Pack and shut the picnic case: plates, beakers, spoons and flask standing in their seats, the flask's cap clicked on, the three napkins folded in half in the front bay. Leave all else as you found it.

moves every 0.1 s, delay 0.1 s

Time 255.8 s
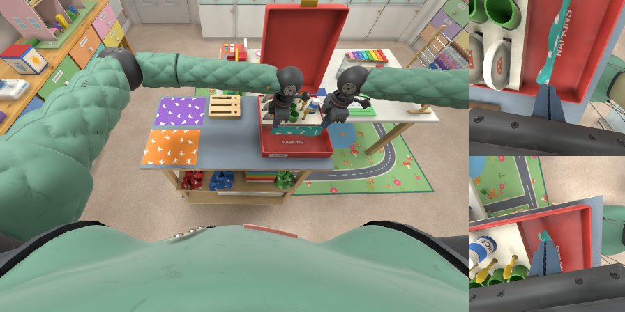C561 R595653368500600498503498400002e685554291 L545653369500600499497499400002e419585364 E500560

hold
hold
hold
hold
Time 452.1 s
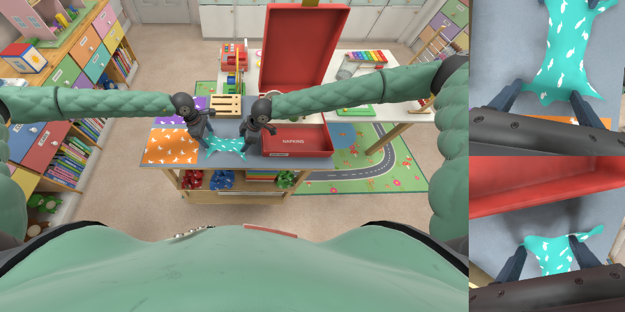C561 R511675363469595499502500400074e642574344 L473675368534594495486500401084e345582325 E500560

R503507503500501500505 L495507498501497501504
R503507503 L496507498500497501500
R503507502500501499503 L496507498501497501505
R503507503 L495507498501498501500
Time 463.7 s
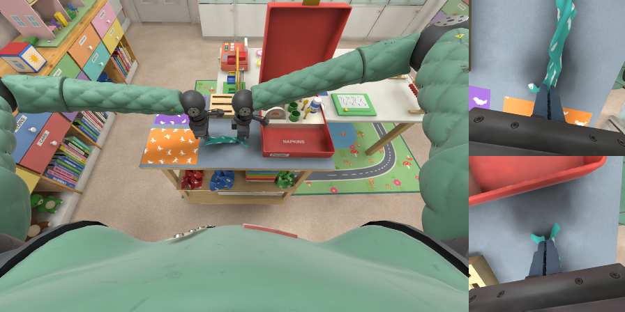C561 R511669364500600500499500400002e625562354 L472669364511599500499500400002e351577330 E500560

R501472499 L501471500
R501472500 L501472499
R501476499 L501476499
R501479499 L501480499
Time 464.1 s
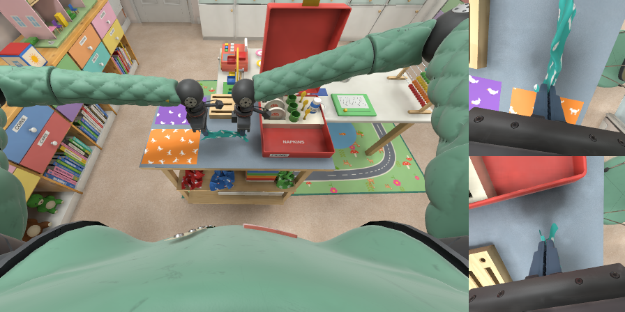C561 R511659364500600500499500400002e627556354 L472658364511599500499500400002e349572330 E500560

R501486499 L501486499
R500490499 L501489499e502495503
R500494499 Le504496504
hold
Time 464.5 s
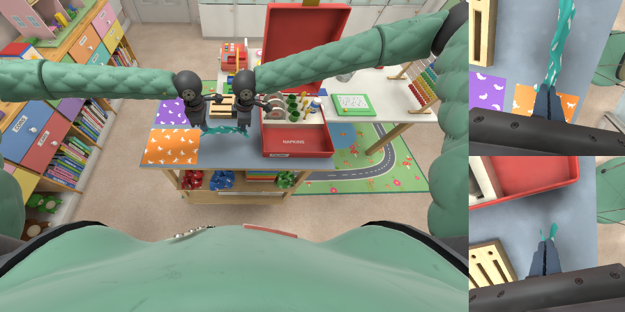C561 R511652364500600500499500400002e629552353 L472652364510599500499500400002e349569330 E500560

L501499499
hold
hold
hold
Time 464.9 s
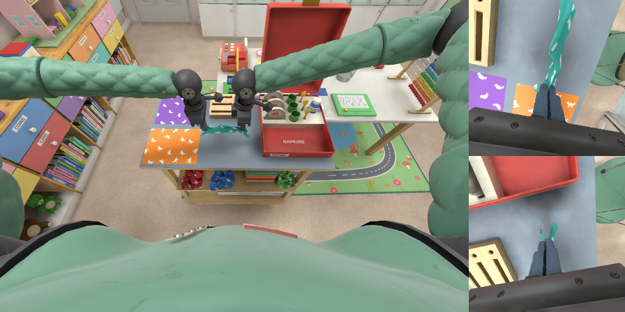C561 R511651364500600500499500400002e629552353 L472651364510599500499500400002e349568330 E500560

hold
hold
hold
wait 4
R507499500502500500500 L507499499501500500500
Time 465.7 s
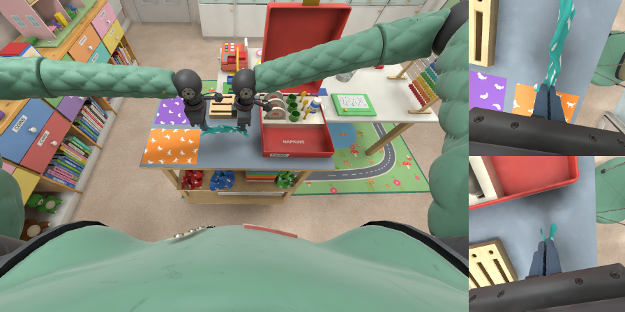C561 R511651364500600500499500400002e629552353 L472651364510599500499500400002e349568330 E500560

R515499500503500500500 L515499500502500500500
R524499501504500500500e519497490 L525498501504500500500
R532499502505500500500e525496485 L532498502505500500500
R539499503506500500500 L539499503506500500500
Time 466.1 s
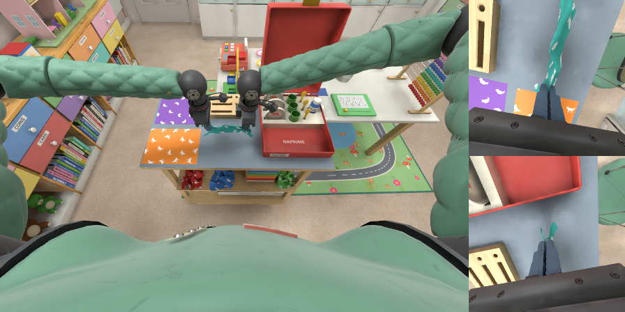C561 R517651365500600504499504400002e634551350 L478651364511599503500503400002e353569334 E500560

R543499503507500500500 L543499503507500500500
R545499503507500500500e535496473 L544498503508500500500
R545499503508500500500 L545498503508500500500e540507526
R544498503508500500500 L544499504508500500500e543506525
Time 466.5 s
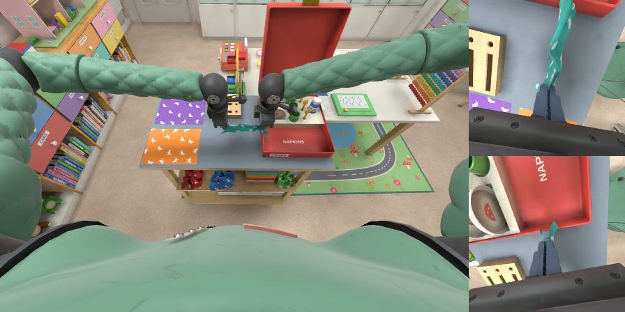C561 R534652366500599513499513401002e649549339 L495651366510599512500513401002e367572345 E500560

R545498503508500499500 L544498504508500500500e544507523
R544499503507500499500 L544499503508500499500e543509520
R543498503507500499500 L544498503508500499500e544507519
R543498503508500500500 L543498503508500500500
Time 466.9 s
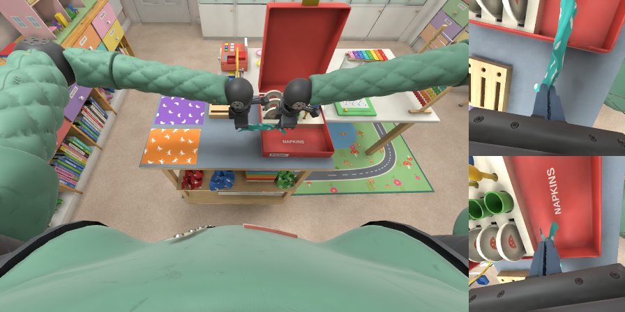C561 R552652368500597524500524403002e664548324 L514651368510597523500523403002e384574355 E500560

R544498503508501500500 L543498503508500500500
R544498503508500500500 L543498503508500499500
R542499503508500499500 L542499503507501499500
R537501503507500499500e520504466 L537501503507500500500
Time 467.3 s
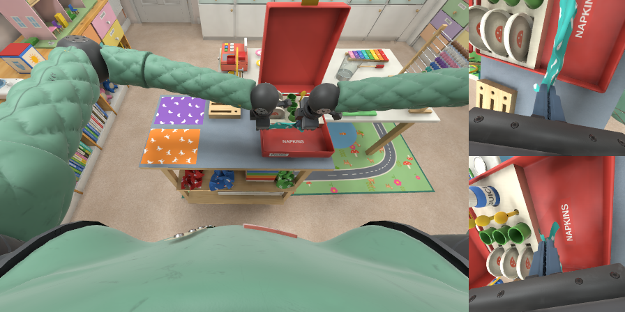C561 R571651370500594535499535406002e678549305 L532651370511593534500534406002e403577362 E500560

R530504503506500499500e515504474 L531504503507500500500
R522509503508500500500e510507480 L523509503509500499500e520506504
R515514503510500500500 L515514504510500499500e523509502
R509516503510500500500 L509517503510500500500
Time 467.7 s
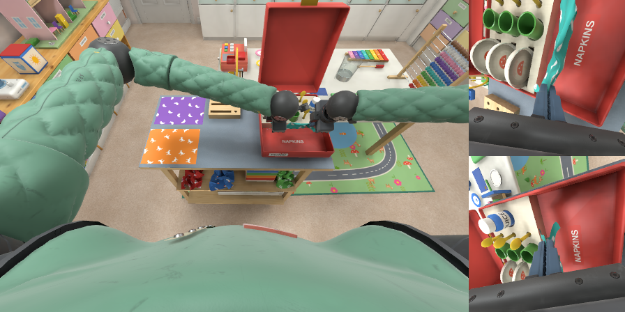C561 R584654372500590544500544410002e684552292 L546654372511589544499544410002e417580365 E500560

R507519503509500499500 L506519502509500500500
R505517501509500500500 L504516502508500500500
R503515499507500500500e499510501 L502515499507500500500
R501512496506500500500e498508503 L501512495506500500500
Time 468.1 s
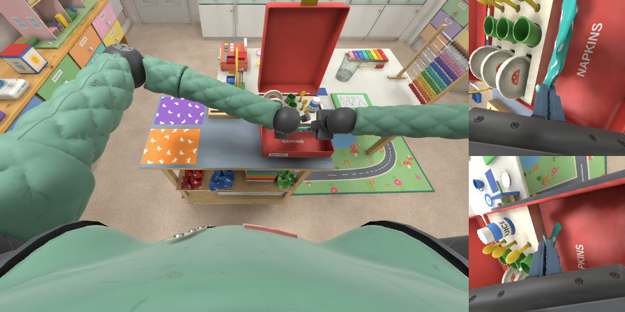C561 R588662373500583556500556417002e686558289 L549661374511583555500555417002e423584365 E500560

R499510494505500500500 L500511493505500500500
R498508492504500500500 L499509492504500500500
R499506491503500500500 L499506491503500500500
R499506491502500500500 L499506490502500500500
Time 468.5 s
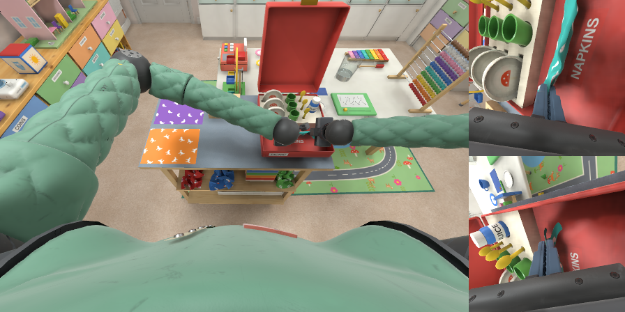C561 R588667371500578562500562422002e686561288 L550666371511578561499562421002e426587364 E500560

R499505490502500500500 L499505490502500500500
R499504490 L499504490
R499503489501500500500 L499502490501500500500
R499502489 L499502490
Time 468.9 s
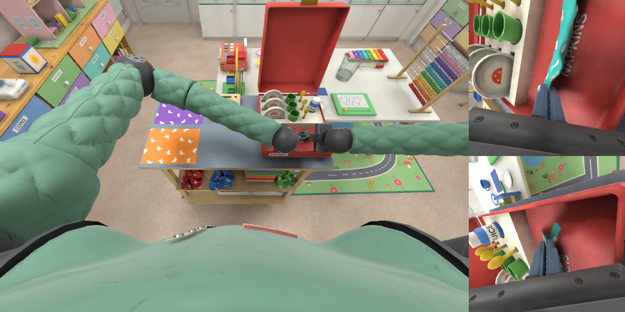C561 R588669368500577564500564423002e686563286 L550669368511577563499564423002e427590364 E500560

R499501489 L499501489
R499501489 L499501489
R500501490 L499501490
L499500494
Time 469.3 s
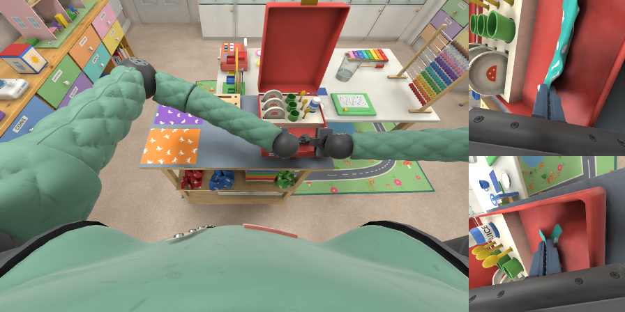C561 R588671364500577564500564423002e687564284 L550670364511577563499564423002e428592363 E500560

R499498498
hold
hold
hold
hold
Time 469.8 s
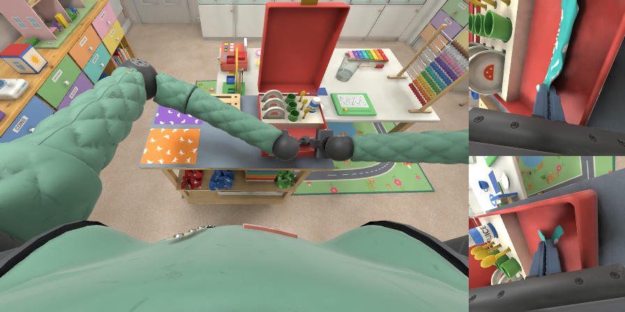C561 R588671362500577564499564423002e687565284 L550671362511577563499564423002e429592363 E500560

R498498499
L498498498
R498498499
L498499499
hold
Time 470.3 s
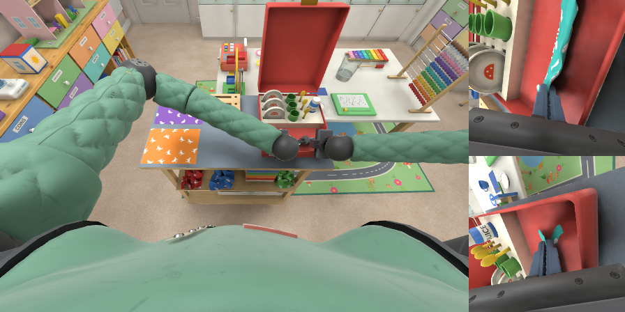C561 R588671362500577564500564423002e687565284 L549670362511577563499564423002e428592363 E500560

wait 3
R499498499500500500516 L499498499501500499516
hold
L499498499500500500500
hold
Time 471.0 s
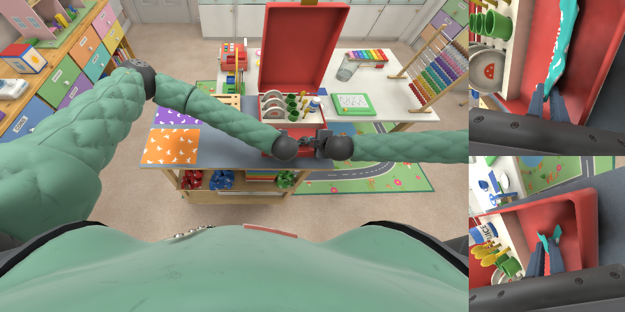C561 R588671362500577564499564423018e687565284 L549671362511576564500564423018e428593363 E500560

hold
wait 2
R499496496 L499496497
R499493494 L499493495
R499490492500500499500 L500491493
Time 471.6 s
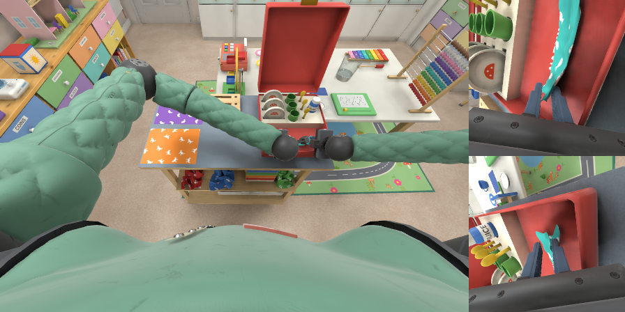C561 R588670362500577564499564423018e688564283 L549670362511576564500564423018e428592363 E500560

R499490492 L500491492499500500500
R500490492499501500500 L499491492
R500491493498501500500 L498490494499500500500
R500491494496500499500 L498490495497500500500
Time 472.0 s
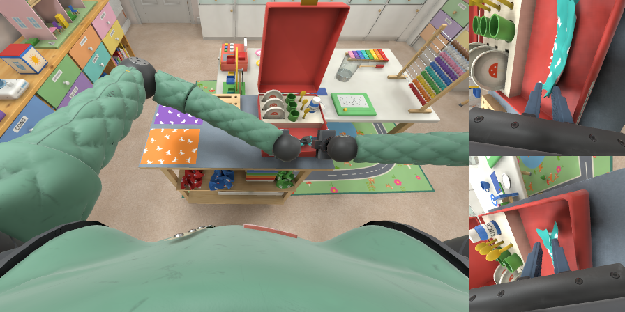C561 R588667359500577564499564423018e689563281 L549667359511577563499563423018e428591364 E500560

R501490496494500499500 L498491496494500500500
R502489498490500500500 L497490497490500500500e493493501
R503489499486500501500 L496489498487500500500
R503490500485500501500 L495490500486500499500
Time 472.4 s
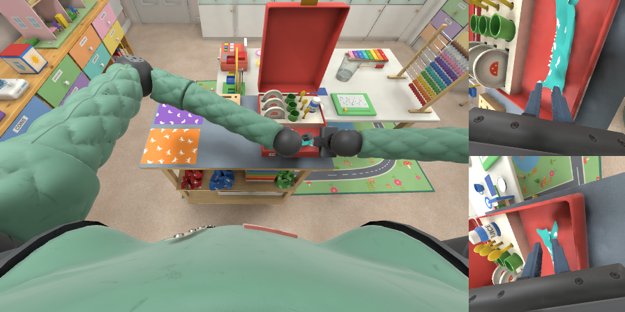C561 R589663357501583556500556417018e689560279 L549663358511582556499556417018e426589364 E500560

R504492501486499502500 L494493501486500499500
R504494502487499505500 L495494502487501497500
R505496503487499508500 L495495503487502495500
R505497503487498509500 L494497504487502494500
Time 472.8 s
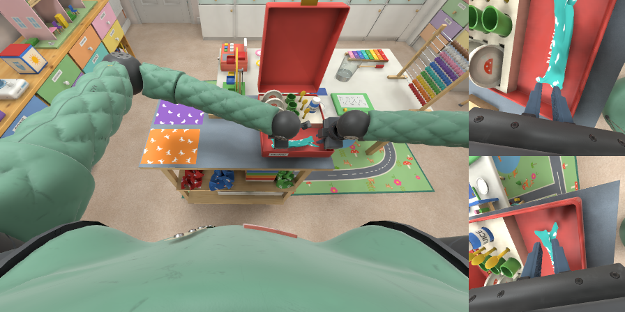C561 R591661358497593538499538407018e690556278 L547660358513592538500538408018e419588363 E500560

R504497504488498509500 L493498505487501494500
R504498504488498509500 L493498505487501494500
R504498504488498509500 L493499504487501494500
R505498504488498509500 L494498505487501493500
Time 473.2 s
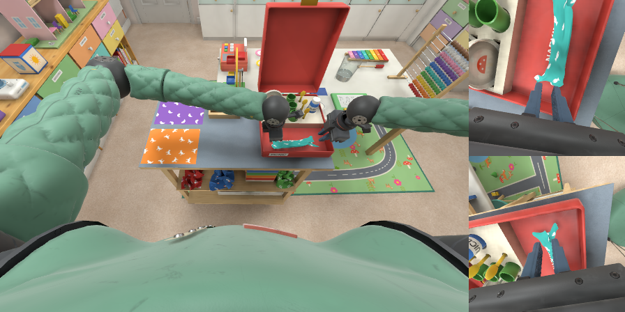C561 R593660360483597520497520402018e691554277 L545660360521596519500520402018e408589360 E500560

R504498503489498508500 L495498504489501494500
R503497503491499507500 L495498503491501496500
R502497502494499505500 L496498501494501497500e495501498
hold
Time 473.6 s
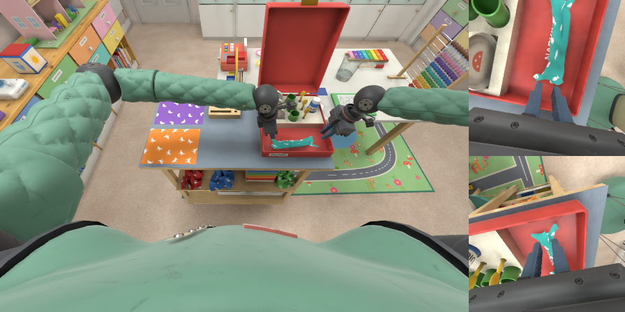C561 R595660362471596504499503400018e691553277 L543660362529596503500503400018e401592357 E500560

R499498498499500500500 L499498499499500499500
hold
R499499499
R499499499500500500505 L499499499500500500504
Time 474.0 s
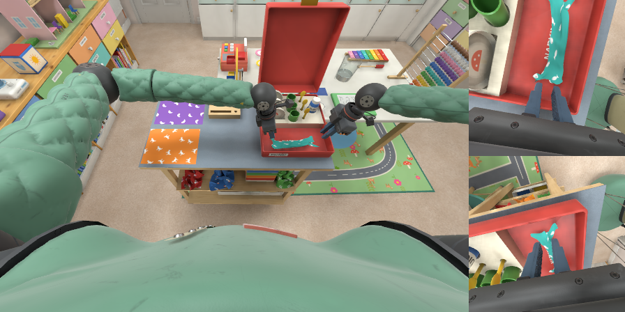C561 R596660362470595501499501400018e690553278 L542660363531595500500500400018e400592357 E500560

R498502499500498500500 L501502499
R496506500500496499513 L503506498500499501511
R493510501500494498500e491500524 L505510497
R492512501500492498508 L507513498500499502507
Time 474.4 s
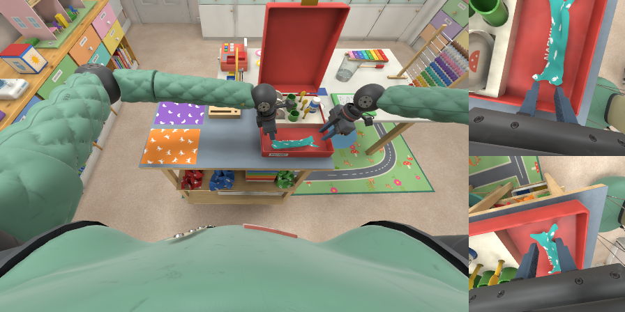C561 R595661362470595500502500400031e690553280 L543661363530595500500500400029e401593357 E500560

R492513502500492498500 L507514498501498502500
R492513501500492498504 L507512497501498501503
R493510500500494498500 L505510496500498501500
R495506500500496498500 L504507497
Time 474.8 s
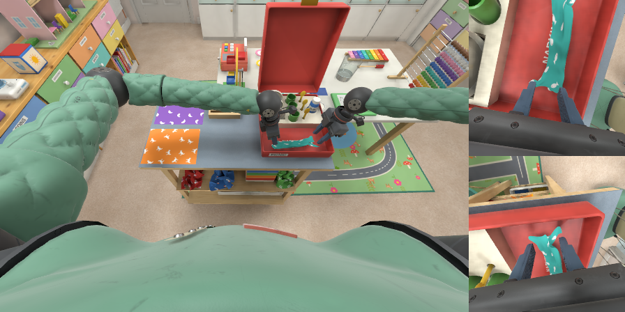C561 R592667363473596496513500401043e687554288 L546667362528596501502500400039e406596357 E500560

R497502499500498499500
hold
hold
hold
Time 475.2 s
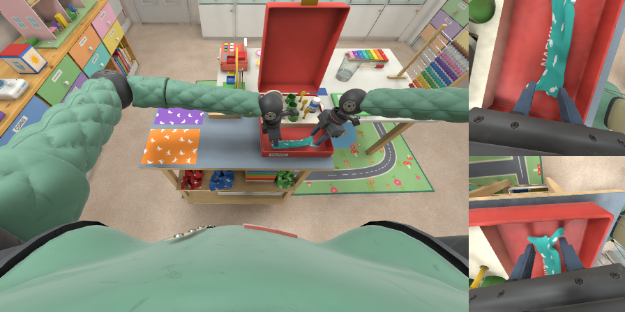C561 R591669363474597495517499402043e685554290 L547669361527596501503500400039e408597357 E500560

R499503500501499500500 L500503499
R499507500 L500507499
R499508499 L500509499
R499507499 L499508500
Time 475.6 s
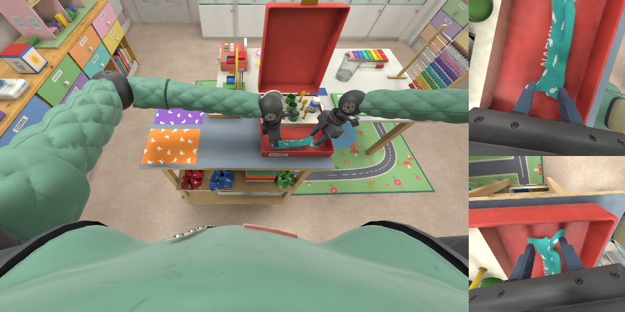C561 R591671364474597495518500402043e685555291 L548671361528596501503500400039e408598357 E500560

R499506499 L499507499
R499505499 L499505499
R499503499 L499503499
R500504499501499499496 L499504499
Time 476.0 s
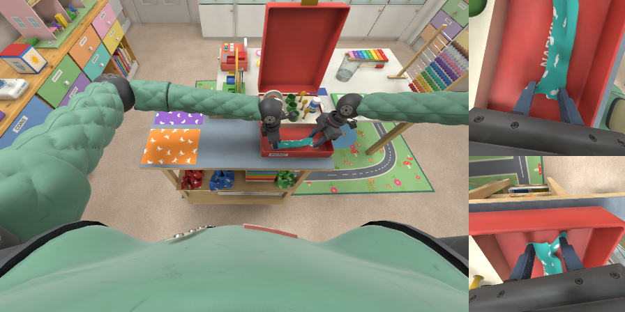C561 R591674364474597495518500402043e685556292 L548674361528596501503500400039e408600357 E500560

R501504500501494499500e495501510 L499505499
R502504501500488500492e495500511
R502504502500485500500e494500513
R503504501500485500497
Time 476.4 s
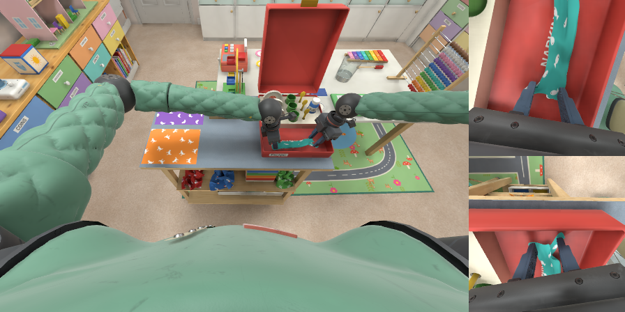C561 R591675365475597493527500404036e684556295 L548675362528596501503500400039e409600357 E500560

R503504501501485500500
R502504501501485500497
R501504501500488500500
R501504501500491500496
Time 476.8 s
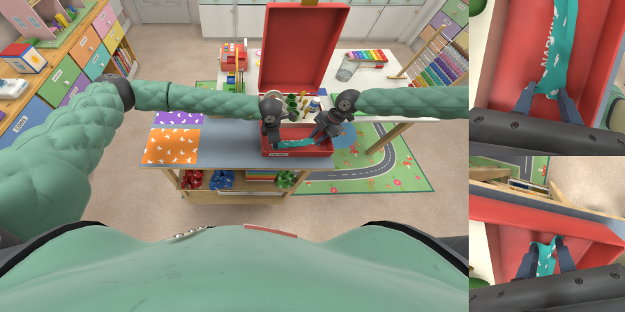C561 R593674365477597488547500412030e683555297 L548674362528596501503500400039e409600357 E500560

R500504501501492500500
R500504501501493499497
R500504501501493499500
R500504501500493500496
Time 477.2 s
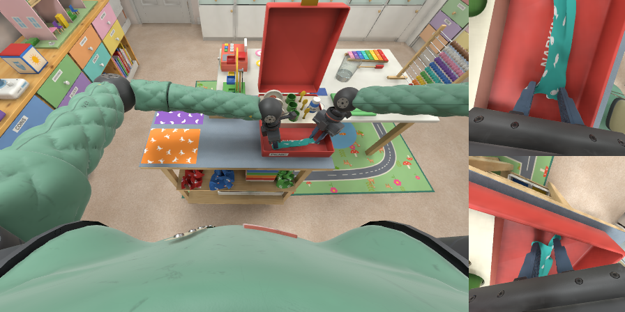C561 R593674366479597485557500418023e682555299 L548674362528596501503500400039e409600357 E500560

R499504501
R498504501501498500496
R498504501
R498504501500500500496
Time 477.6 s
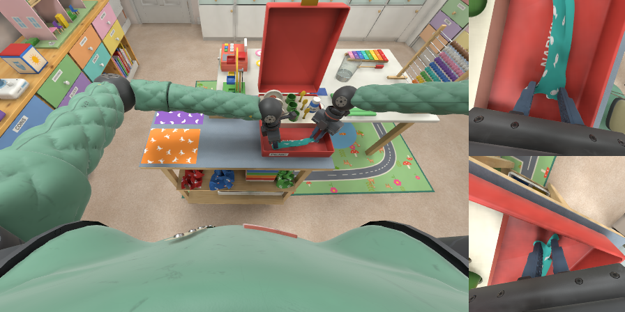C561 R593674367480597484563500422016e681555300 L548674362528596501503500400039e409600357 E500560

R497504501
R497504501500500500497
R497504500501501500500
R498504500501503500497e496500507
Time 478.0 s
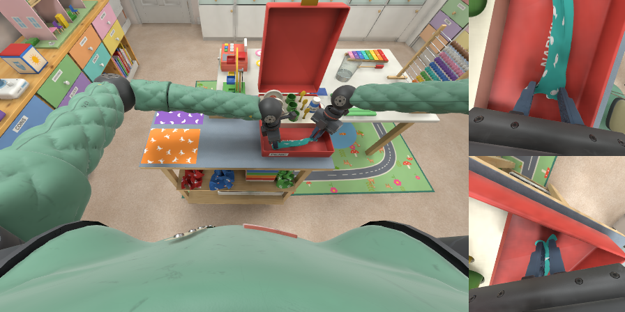C561 R592674368480597484563500422009e680555302 L548674362528596501503500400039e409600357 E500560

R498504500500504501500e496500507
R497504500500503501504e497504505
R498504500500503500500
R498504500500503500500
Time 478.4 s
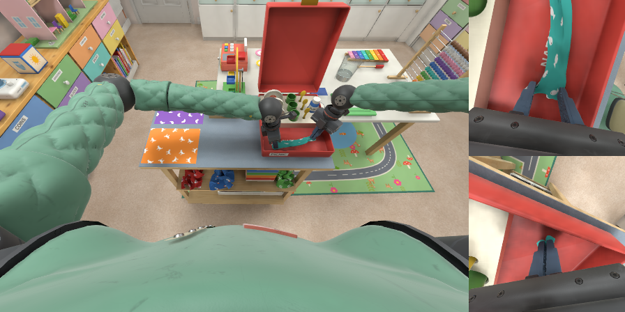C561 R592674369479597485559500420002e680554302 L548674362528596501503500400039e409600357 E500560

hold
hold
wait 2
R499504498500500501500 L499503499
R499504498499500502500 L499501499
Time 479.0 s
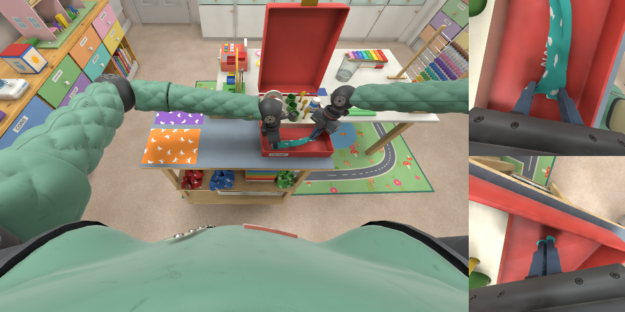C561 R591674369479597486557500418003e680555302 L548674362528596501503500400039e409600357 E500560

L499498499
R499504498499500502500 L499495499
R498504498499501502500 L499490499
R498504498498501502500 L500487499
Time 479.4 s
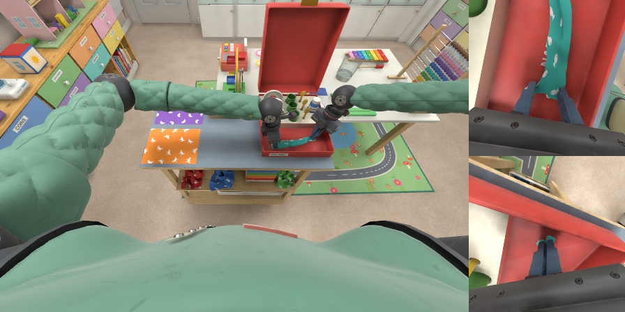C561 R591674369477596484557500418003e681555301 L548673362528596501503500400039e409600357 E500560

R499504498498500502500 L504487499
R499504498499500502500 L509488499500500500495
R499504498499500502500 L517488498500500498500
R499504498499500502500 L525489497501501495481
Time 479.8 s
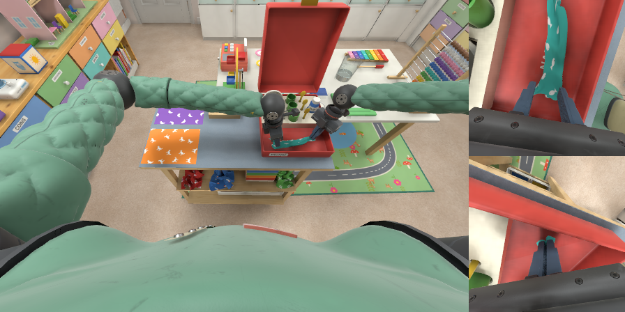C561 R591674368474595482557500418003e681556300 L550669361528596501503500400039e410598358 E500560

R499504498499500502500 L533493496501502490500e517511499
R499504498499500502500 L538497496500502486489e514518496
R499504498498500502500 L540499495500502484500e514524493
R498504498498500502500 L538500494500501484493e514526491
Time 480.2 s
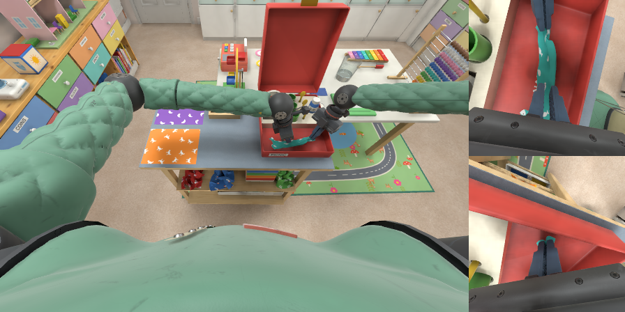C561 R591674369471594481557501418003e681557300 L563666361540592501501500400007e416601358 E500560

R498504498499500502500 L531500496500501487500
R499504498499500502500 L524502496501501490500
R499504498499500502500 L516504497
R499504498499500502500 L510506498500500498500
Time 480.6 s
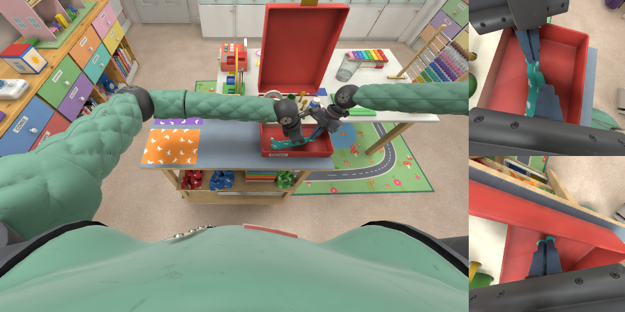C561 R591674369468592479557500418003e681557300 L577667359556583500499500400000e421610355 E500560

R499504498499500501500 L505503499
L501501499
hold
hold
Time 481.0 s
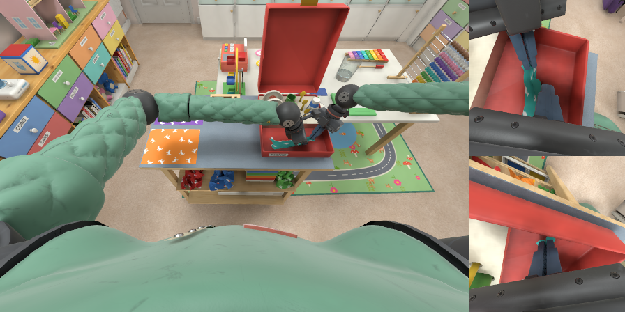C561 R591674369467592477557500418003e681558300 L580669359557582500499500400000e423612354 E500560

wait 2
L500499500
L505503502
L509507504
R499505498 L507509502
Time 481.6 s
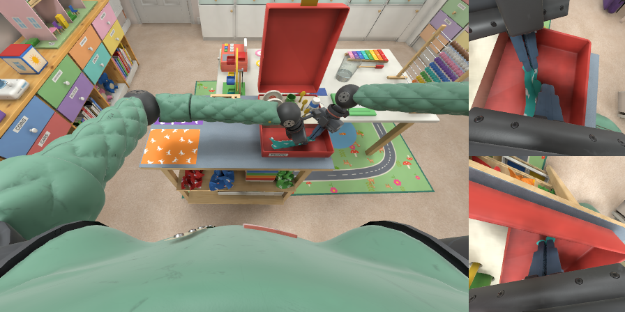C561 R591674369467592477557500418003e681558300 L582670360557582500499500400000e424612354 E500560

L502509501
L499509500
L499507499
L499506499
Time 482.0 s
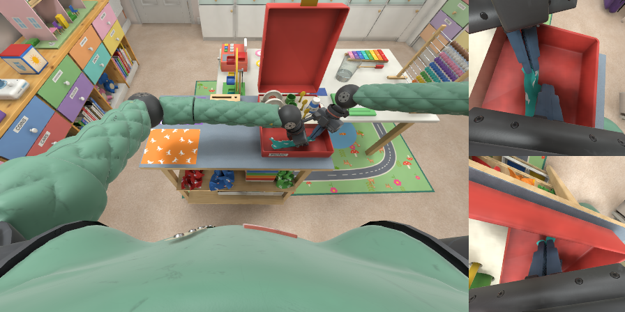C561 R591674369467592477557500418003e681558300 L583674360558582500499500400000e426615354 E500560

R499506498 L499507499
L499507498
R500506499 L499507496
L499507495
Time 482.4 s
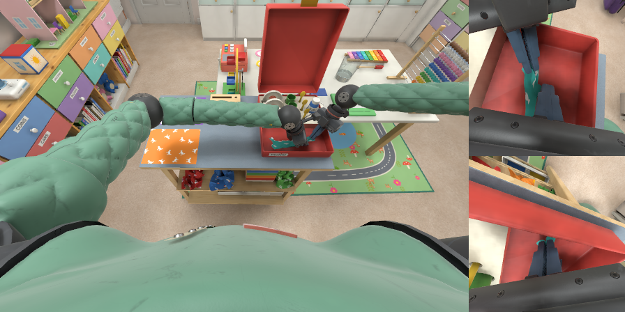C561 R591674369467592477557500418003e681558301 L583674361558581500499501400000e426615354 E500560

L499507494
R501506499 L500507494
L500507493
L500507493
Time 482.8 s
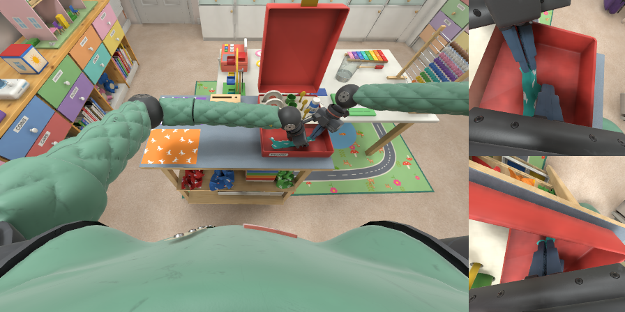C561 R592674370467591477557500418003e681558301 L584674360558581501500501400000e427616354 E500560

R501506499 L499507494
L499507494
R502505499 L499507493
L499507493
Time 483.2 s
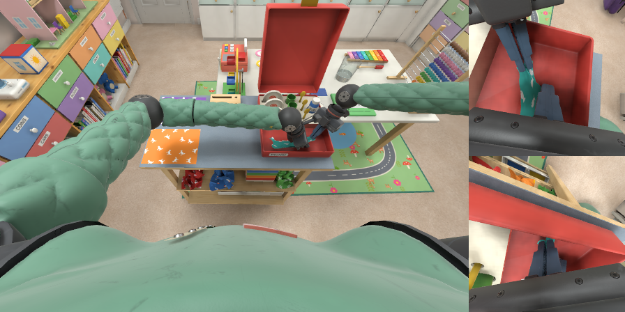C561 R592674370466591477557500418003e681558301 L584674358558581501499501400000e427616353 E500560

L499507493
L499507493
R502505499 L499507493
L499507493
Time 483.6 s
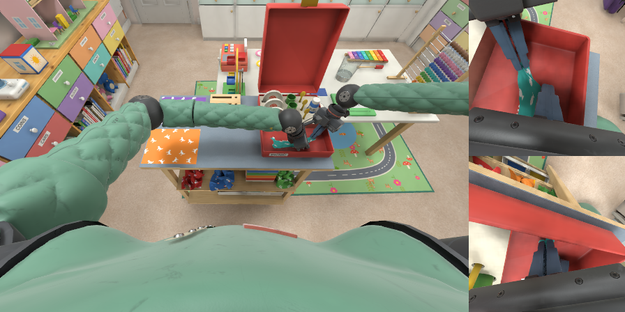C561 R592674370466591477557501418003e681558300 L584674357558581501500501400000e427616353 E500560

R502505499 L500507493
R502505499 L500507493
L499507493
hold
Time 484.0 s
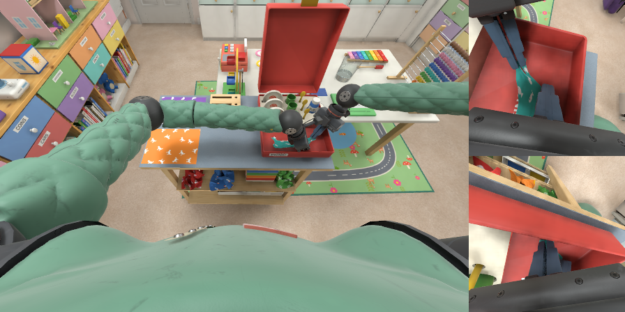C561 R593674370466591477557501418003e681558300 L584674355558581501500501400000e427617353 E500560

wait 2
L499506497
R502504499 L500506498
hold
L501505499
R501503499 L501504500
